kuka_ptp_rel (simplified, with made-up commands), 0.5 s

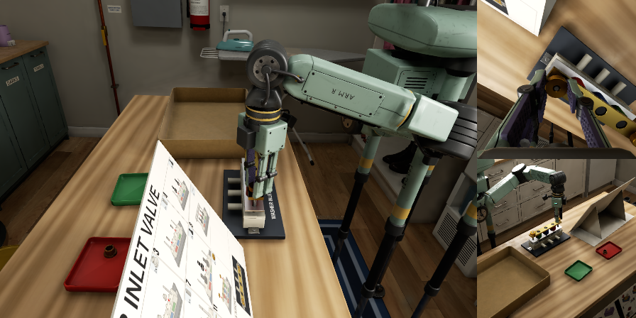R joints -95 108 72 98 69 105 136, 574 323 1008, 0 0 -100, 59 -81 0, 27. Torso joints 610. Base. Camera 638 844 1383, -4 -85 -52, -100 2 4

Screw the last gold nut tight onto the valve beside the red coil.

PTP_REL {A1 0.87, A2 -2.60, A3 -2.12, A4 0.11, A5 2.15, A6 2.55, A7 23.16}
GRIP(42.1)
